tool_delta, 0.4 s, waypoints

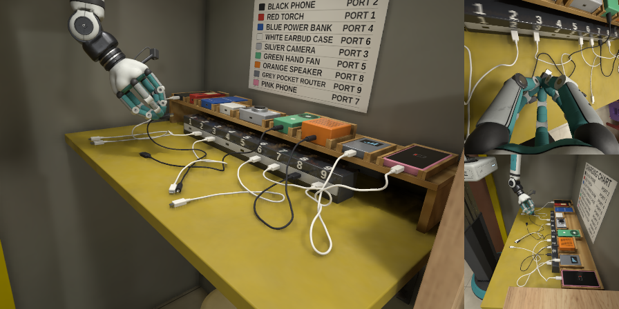R -181 187 819, 65 76 2, -19 19 -96, 8, tips 0 -12 146, 9 -3 145, 7 10 146, -6 10 146, -11 -5 146. Base. Camera 300, 2 34 94, 100 -5 0

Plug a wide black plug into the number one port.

R465464513520493475492t500505497i495502497m496495497r504493496l506503497 B500500500
